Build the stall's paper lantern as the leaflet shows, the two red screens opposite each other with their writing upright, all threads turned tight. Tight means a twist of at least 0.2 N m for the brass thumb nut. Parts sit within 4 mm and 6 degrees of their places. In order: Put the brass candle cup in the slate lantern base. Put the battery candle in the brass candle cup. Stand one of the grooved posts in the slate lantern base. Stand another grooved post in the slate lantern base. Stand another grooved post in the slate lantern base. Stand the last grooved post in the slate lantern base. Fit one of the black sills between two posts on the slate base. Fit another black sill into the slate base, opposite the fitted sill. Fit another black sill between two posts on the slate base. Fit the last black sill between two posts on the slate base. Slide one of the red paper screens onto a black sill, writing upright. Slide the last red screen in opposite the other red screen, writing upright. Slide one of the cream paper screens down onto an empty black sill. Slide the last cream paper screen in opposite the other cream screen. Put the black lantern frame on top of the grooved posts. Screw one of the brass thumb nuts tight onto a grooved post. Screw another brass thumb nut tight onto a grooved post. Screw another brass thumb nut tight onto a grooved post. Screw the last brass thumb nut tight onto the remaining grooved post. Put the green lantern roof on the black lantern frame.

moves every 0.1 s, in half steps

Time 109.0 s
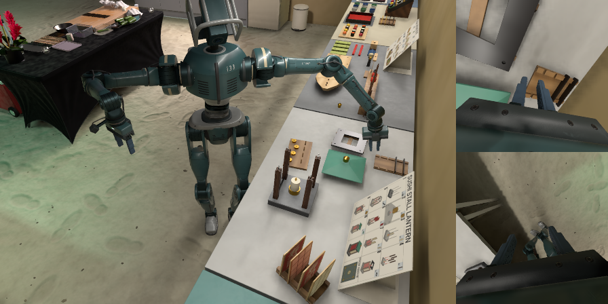C541 R391690480500600500423500564066e351649539 L676755538523597494594476475021e614662584

B478538468
B479536470
B481534472
B482532473
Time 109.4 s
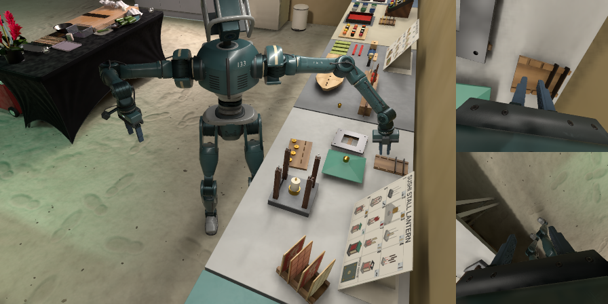C541 R397690498500600500429500571066e362649561 L686755531523597492591476467021e628662582

B484529476
B485526478
B487522482
B489518484
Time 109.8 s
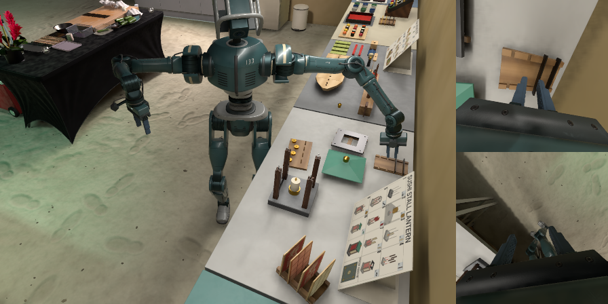C541 R402690510500600500434500575066e371649576 L692755525522597490589476461021e638662580

B492514488
B494510491
B497506495
hold
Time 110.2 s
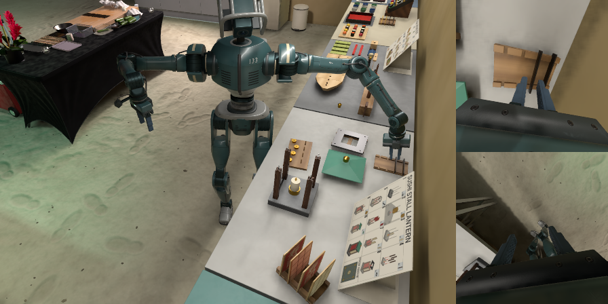C541 R403690514500600500436500577066e376649582 L694755523522597490588476459021e642662578

hold
L504500503
L507500507
hold
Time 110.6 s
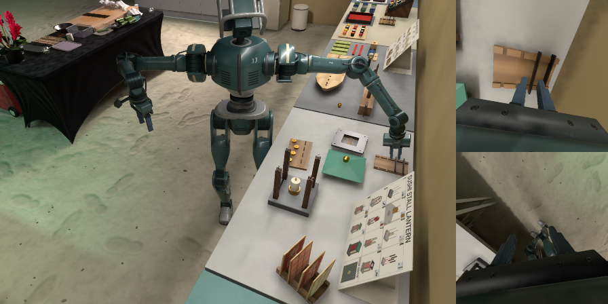C541 R403690514500600500436500577066e376649582 L695755524522597490588476459021e642662578

hold
hold
L507520495502498498500
L516540491505498497500
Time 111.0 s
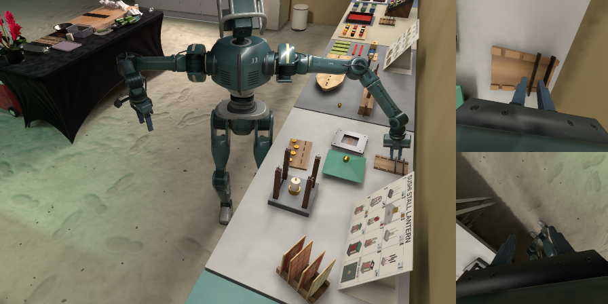C541 R403690514500600500436500576066e376649582 L696756524522597490588476460021e642662576

L516550489
L511548494
L506530499
hold
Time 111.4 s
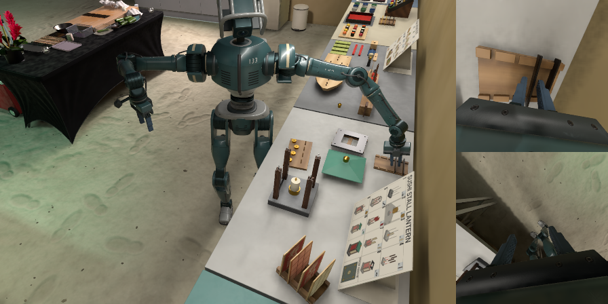C541 R403690514500600500436500576066e376649582 L698765522523597492588475459021e639668566

hold
L500500500500500500479
L500500500
hold
hold
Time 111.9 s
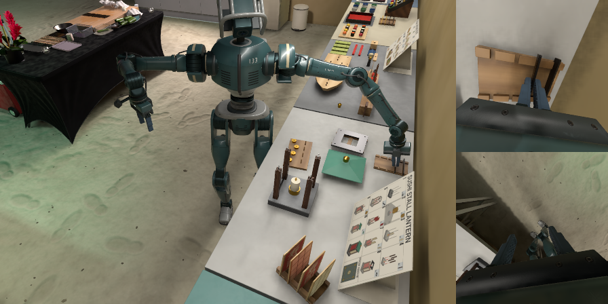C541 R403690514500600500436500577066e376649582 L698765522523597492588475459005e639668566

hold
hold
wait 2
L496476501
L488452500500502502500
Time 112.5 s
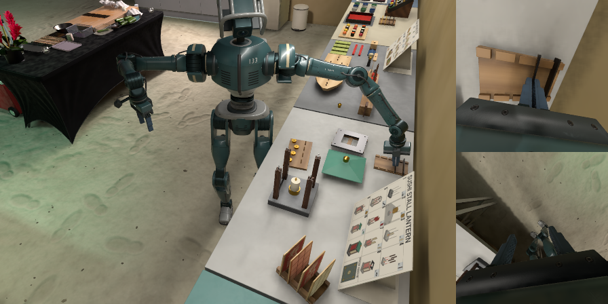C541 R403690514500600500436500577066e376649582 L698764522524597492588475459004e640666567

L462436483502510502500
L437434464502518502500
L420430447502524502500
L413428443503528505500
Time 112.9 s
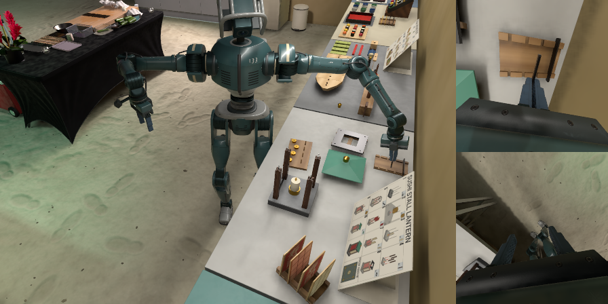C541 R403690514500600500436500577066e376649582 L686750515521597490583477449004e642661579

L407426440503530505500
L407428440503530505500
L405430442503530505500
L401432443503532505500
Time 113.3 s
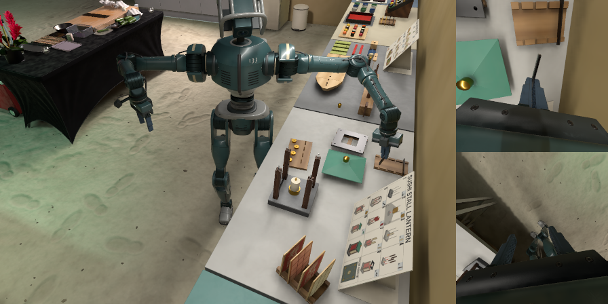C541 R403690514500600500436500577066e376649582 L667735503516598488571481432004e642660579

L400434445503532505500
L398436447506534503500
L396438448506534503500
L393440450505536505500
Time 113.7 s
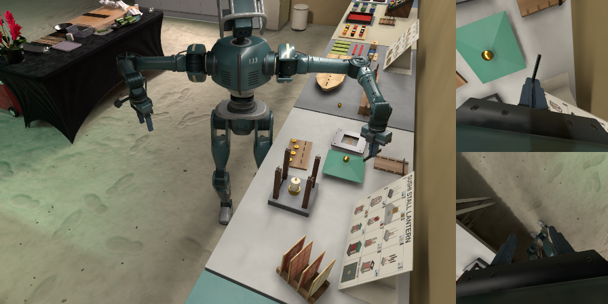C541 R403690514500600500436500577066e376649582 L648722492511599488555484418004e641659572

L391444451505536505500
L389448453506538503500
L388454455506538503500e474480432
L384458456506538503500
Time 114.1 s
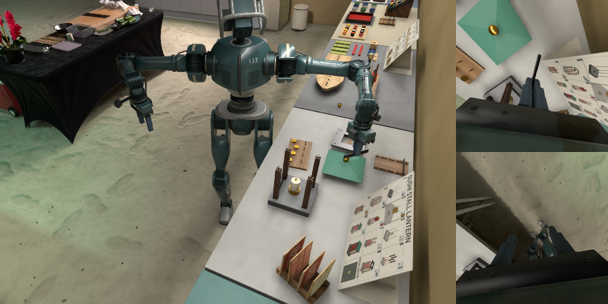C541 R403690514500600500436500577066e376649582 L621710481505599490528489405004e637656559

L382464456506540501500
L379470459506542501500
L379478461506542501500
L377484461506540501500e441480424
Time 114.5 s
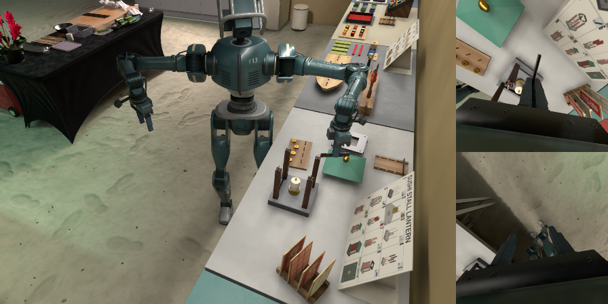C541 R403690514500600500436500577066e376649582 L596703472501600494499494400004e628653542

L375492463506540501500
L374496465506540501500
L380502468506540501500
L391506472504536501500
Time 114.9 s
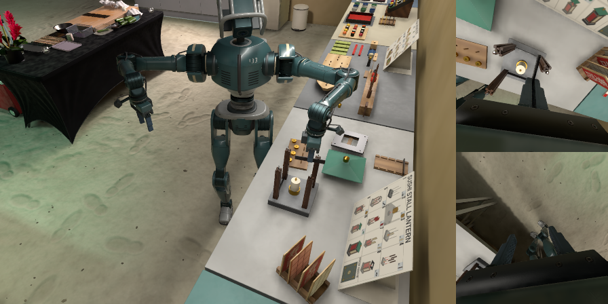C541 R403690514500600500436500577066e376649582 L569702464500600499470499405004e612650526

L424522482502524500500
L459534490500512500500e471508480
L489526496500504500500
L498508498
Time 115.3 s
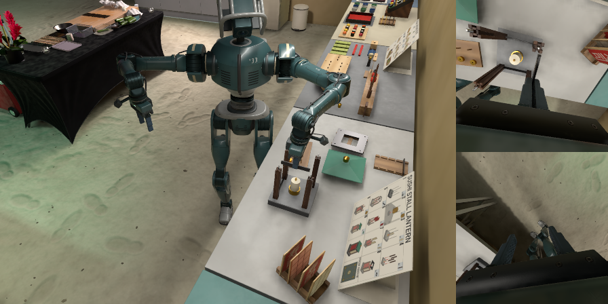C541 R403690514500600500436500576066e376649582 L558707461500600500458500409004e604652521

hold
L500500500
hold
L502504502499502496500
L502504502496502491500
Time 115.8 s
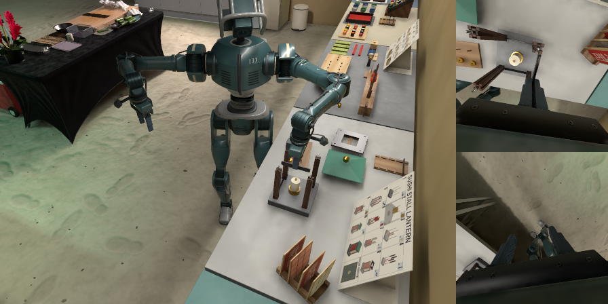C541 R403690514500600500436500576066e376649582 L558708461502600499458500409004e604652521

L500502502
hold
hold
L500516500
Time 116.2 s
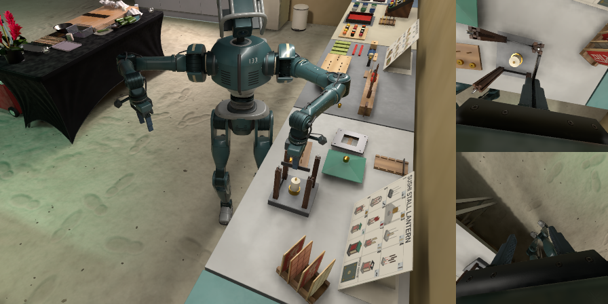C541 R403690514500600500436500577066e376649582 L558708461504600498458500409004e604651521

L500530500
L500534500
L502528500
L500524500
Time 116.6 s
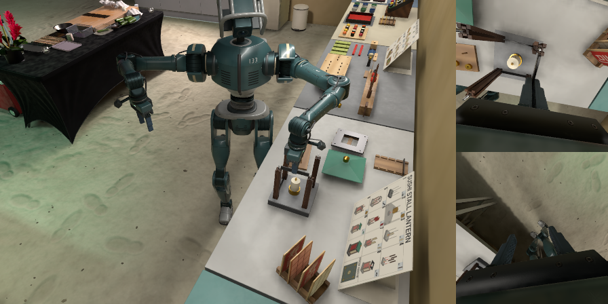C541 R403690514500600500436500577066e376649582 L558715462504600498458500409004e604654520

L500518500
L500516500
L500514500
hold
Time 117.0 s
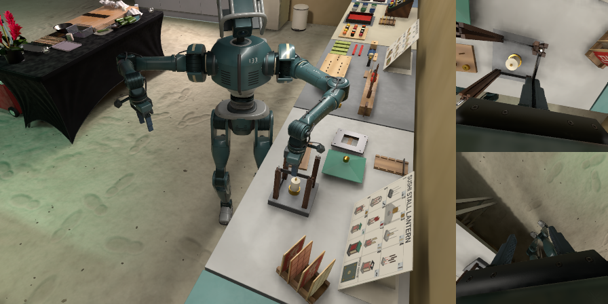C541 R403690514500600500436500577066e376649582 L558718462504600498457500409004e604656520

L500502498
hold
L500500500
L500504500
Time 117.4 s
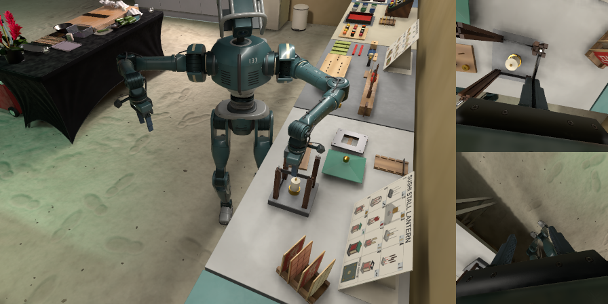C541 R403690514500600500436500577066e376649582 L558718462504600498457500409004e604656520

L500528500503500496500
L500554500507500495500
L500570500509500496500e478522488
L500572498509500496500
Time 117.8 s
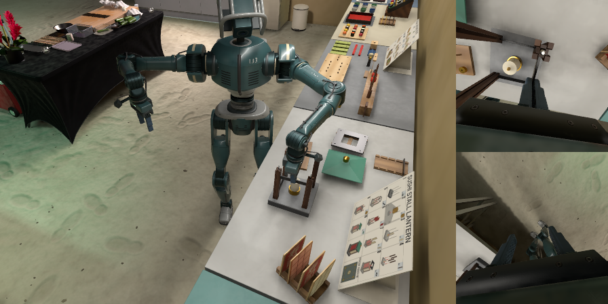C541 R403691514500600500436500577066e376649582 L559730462507600503458506410004e600660519

L498578498
L500584498504500499500
L500590498
L499590496
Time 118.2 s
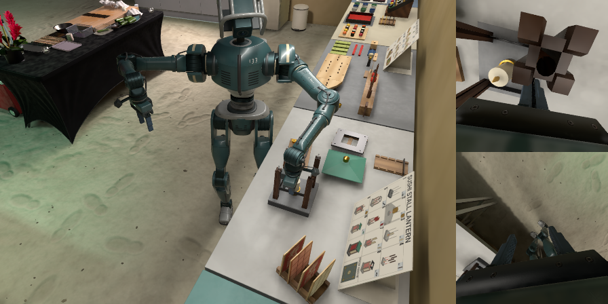C541 R403690514500600500436500576066e376650582 L559747462508599506458509410004e596668517

L499576496
L499560496
L499542496
L499530496
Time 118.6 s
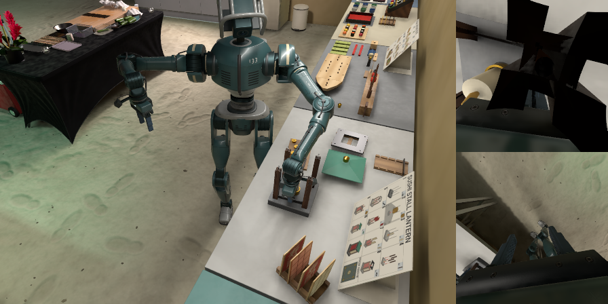C541 R403690514500600500436500576066e376650582 L559759462509599506458510410004e592676517

L499516496e494500499
hold
hold
hold
L499504496
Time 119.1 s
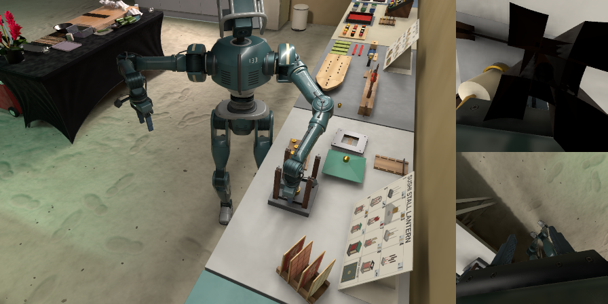C541 R403690514500600500436500576066e376649582 L559760462508599507458509410004e591676516

L499502496498500500517
hold
hold
hold
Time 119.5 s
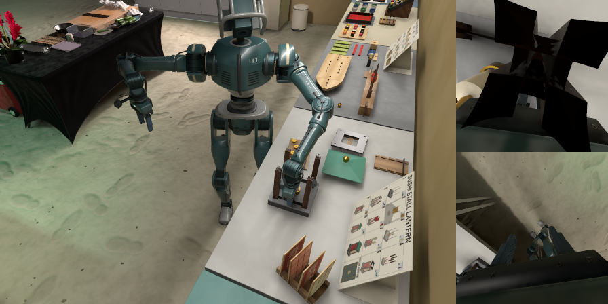C541 R403690514500600500436500577066e376649582 L559760461508600506458509410021e591676516

L500492502
L500470500
L500444500
L500426500
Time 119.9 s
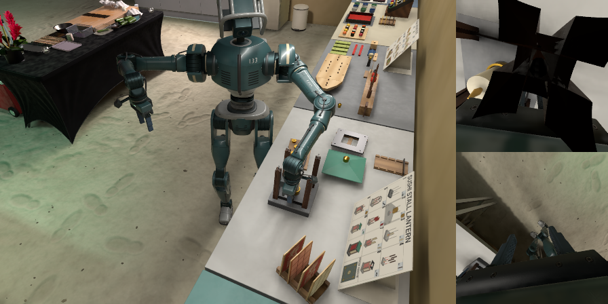C541 R403690514500600500436500577066e376649582 L558754461508600506458509410021e593673517

L502418502500502498500
L500412502
L500406500e517450505
L500392500e514442503
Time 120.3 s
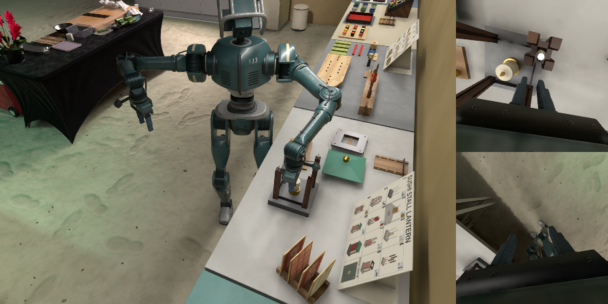C541 R403690514500600500436500576066e376649582 L558735461509599505457509410021e597663517

L507382505500498500500
L527386519500490500500
L553402534498482502500
L580434549496472501500
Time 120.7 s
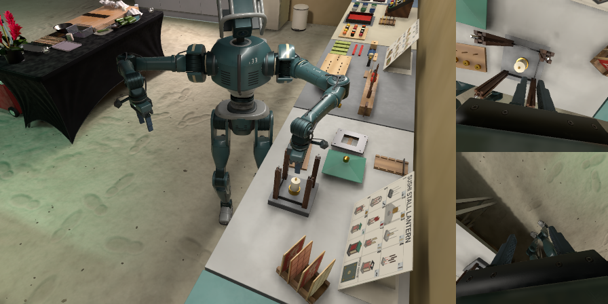C541 R403690514500600500436500576066e376649582 L564712465508600505464507407021e606653522

L599462559494466501500
L608482567494462501500e594496585
L610490567494462501500e586496593
L608494567496462501500
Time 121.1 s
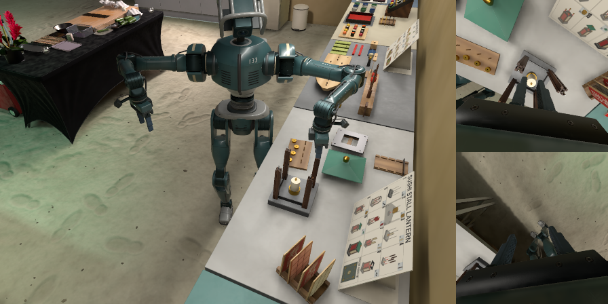C541 R403690514500600500436500576066e376649582 L586706478506600501489502401021e625651539

L608496567496462501500
L610498567494462499500
L608504567494462499500
L608510567494462499500
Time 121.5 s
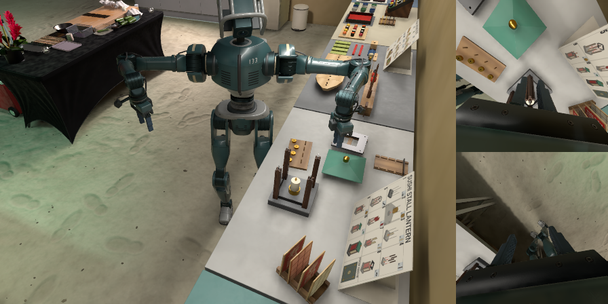C541 R403690514500600500436500577066e376649582 L609705493506600498517497402021e638655561

L608518567494464499500
L608524565494464499500
L606530564494464499500
L606534562494464497500
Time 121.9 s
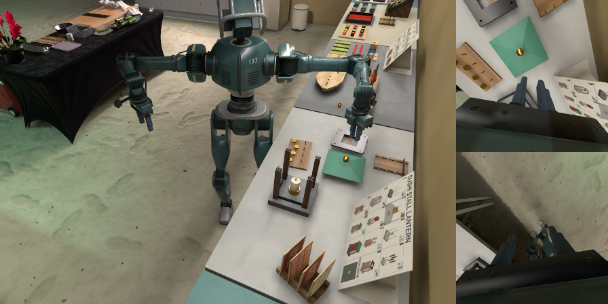C541 R403690514500600500436500577066e376649582 L632710507507600495543492410021e643660583

L606540564494464497500
L603542562494464497500e494516574
L603546562494464497500e492516566
L601550559494464497500e490518553
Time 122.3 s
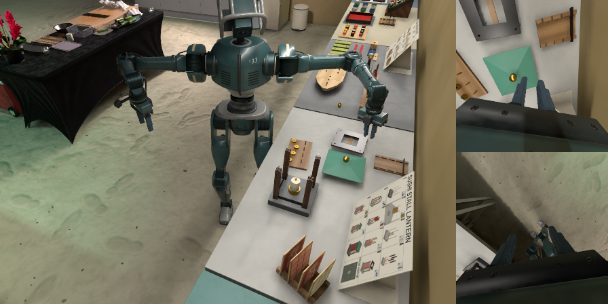C541 R403690514500600500436500577066e376649582 L654719520511599493565488425021e642663599

L601554559495466495500
L599558559495466495500
L599558561495466495500
L597558559495466495500
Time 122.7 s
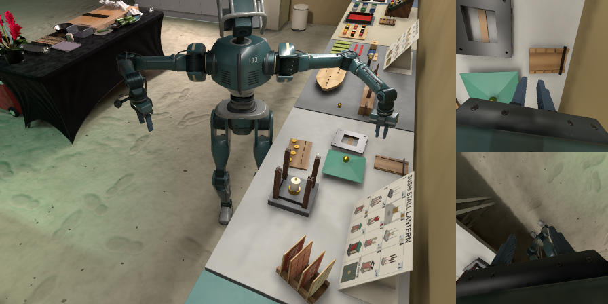C541 R403690514500600500436500577066e376649582 L676730534516598493581483444021e640665607

L597562559497466495500
L595564556497468495500e502516490
L594564554495468495500
L592562554495470495500
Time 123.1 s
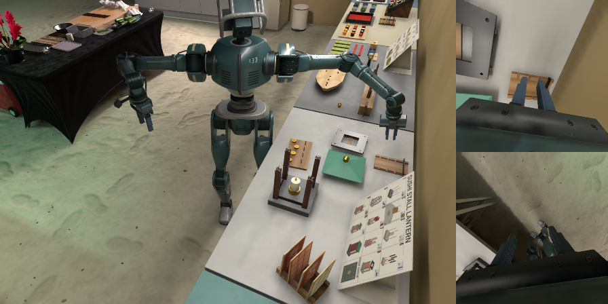C541 R403690514500600500436500577066e376649582 L696744547520598495591479465021e640668605

L585556548495472495500
L568544537497476495500
L548530525496484497500
L524514511498492498500
